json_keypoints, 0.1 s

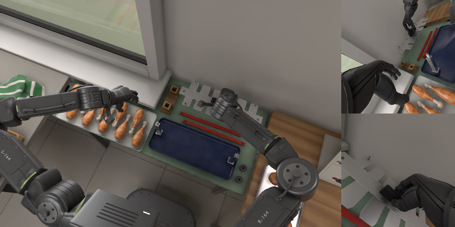R 613 -89 902, 1 0 -100, 100 0 1, 8, tips 13 29 105, 20 50 105, 5 49 106, -8 35 48, -18 34 43. L 443 228 962, -1 0 -100, -89 45 0, 47, tips 13 -10 105, 20 -70 106, 5 -68 105, -8 -33 55, -18 -33 50. Base. Camera 172 -74 1839, 32 15 -93, 39 -92 -2
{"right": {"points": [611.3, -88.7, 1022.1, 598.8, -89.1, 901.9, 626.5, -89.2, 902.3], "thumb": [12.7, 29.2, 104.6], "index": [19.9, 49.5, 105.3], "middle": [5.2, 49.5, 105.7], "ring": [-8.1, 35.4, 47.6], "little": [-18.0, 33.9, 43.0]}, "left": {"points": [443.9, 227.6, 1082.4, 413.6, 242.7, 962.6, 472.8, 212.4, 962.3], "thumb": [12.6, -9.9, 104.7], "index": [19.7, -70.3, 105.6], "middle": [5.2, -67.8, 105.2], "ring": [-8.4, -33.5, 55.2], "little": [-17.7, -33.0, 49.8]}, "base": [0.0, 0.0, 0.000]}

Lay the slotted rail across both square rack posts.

{"right": {"points": [570.0, -71.7, 1074.5, 561.2, -72.3, 954.4, 581.2, -72.4, 954.6], "thumb": [13.7, 40.7, 101.2], "index": [19.2, 44.8, 103.9], "middle": [5.1, 43.8, 102.9], "ring": [-8.3, 34.7, 48.3], "little": [-17.7, 34.0, 42.9]}, "left": {"points": [446.2, 260.0, 1086.3, 420.5, 277.8, 966.2, 472.4, 242.2, 966.3], "thumb": [12.6, -11.8, 104.7], "index": [19.7, -67.6, 105.5], "middle": [5.2, -66.9, 105.2], "ring": [-8.5, -33.5, 55.4], "little": [-17.7, -32.7, 49.6]}, "base": [0.0, -0.2, 0.000]}
